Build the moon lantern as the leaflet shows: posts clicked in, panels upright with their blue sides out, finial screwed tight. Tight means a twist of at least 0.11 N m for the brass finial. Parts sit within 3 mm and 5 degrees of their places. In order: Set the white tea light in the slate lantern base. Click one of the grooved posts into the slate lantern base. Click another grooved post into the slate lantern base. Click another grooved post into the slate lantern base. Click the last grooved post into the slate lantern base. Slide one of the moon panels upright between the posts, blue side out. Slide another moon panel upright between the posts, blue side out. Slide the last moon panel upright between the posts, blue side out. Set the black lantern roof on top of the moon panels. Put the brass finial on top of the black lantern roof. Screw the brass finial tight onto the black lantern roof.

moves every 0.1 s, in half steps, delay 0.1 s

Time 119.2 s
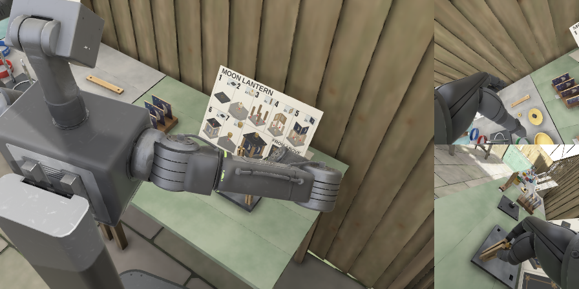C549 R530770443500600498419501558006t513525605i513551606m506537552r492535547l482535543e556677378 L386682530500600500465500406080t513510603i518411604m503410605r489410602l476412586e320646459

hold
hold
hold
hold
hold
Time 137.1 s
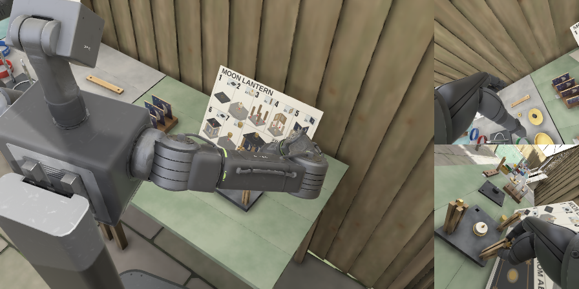C549 R545771464501600501423500564005t513527604i513551605m505538553r491536547l481535543e552684392 L386682530500600500465500406080t513510603i518411604m503410605r489410602l476412586e320646459

R499512497t502516494i503483493m500500499
R499516497t502520492i503479491
R501518498t503524490i504476489
R501520496t503527488i504474487
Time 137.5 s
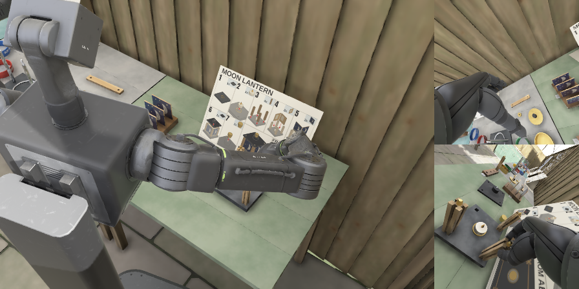C549 R545771465501600502423500564005t513527603i515551605m505538552r491537547l481535542e552685392 L385682530500600500465500406080t513510603i518411604m503410605r489410602l476412586e320646459

Rt504530486i505471484
Rt505532484i506469482
Rt505532484
hold
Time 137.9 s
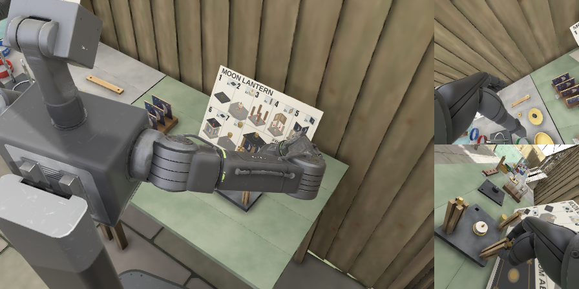C549 R545772464501600502423500564004t512527603i513550604m505538552r491537547l481535542e552685392 L386682530500600500465500406080t513510603i518411604m503410605r489410602l476412586e320646459

hold
R499508497
R499502497
R499496497
R499494497
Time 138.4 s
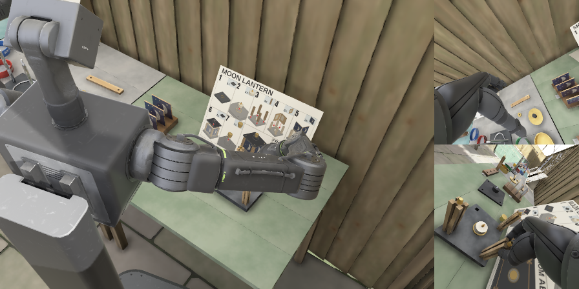C549 R545771464501600501423500564004t512528603i514550604m505538552r491537547l481535542e552685392 L386682530500600500465500406080t513510603i518411604m503410605r489410602l476412586e320646459

R499494497
R499494497t504528487i505472485
R499494497500500500500t503524490i504476488
Rt504527488i505473486
Rt504529485i505470483
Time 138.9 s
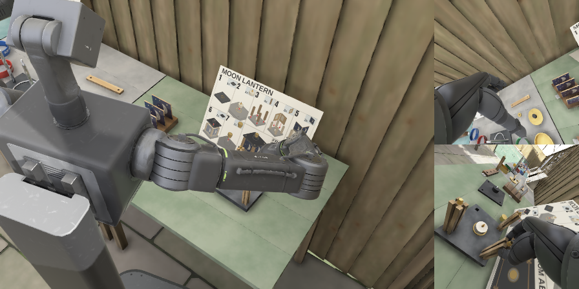C549 R545771464501600501423500564003t512528603i514551605m505538552r491537547l481535542e552685392 L386682530500600500465500406080t513510603i518411604m503410605r489410602l476412586e320646459

Rt505531484i506469482
Lm500501500
Li498500500m500513500r500507501l500501501
Li497500500m500540488r500532497l501517506
Li496500500m501546471r501553476l505544499
Li497500500m502535461r502546460l506553476
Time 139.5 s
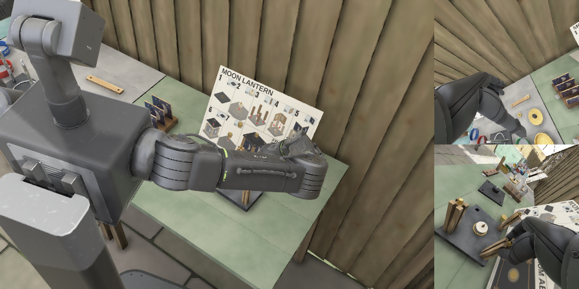C549 R545771464501600501423500564003t512528603i513551605m505538552r491537547l481535542e552685392 L386682530500600500465500406068t513510603i515411604m503448593r490444598l478432592e320646459

Lm502515469r501523459l504535460
Li499500500r501504476l501512468
Lr500500493l500500485
Lr500500498l501500498
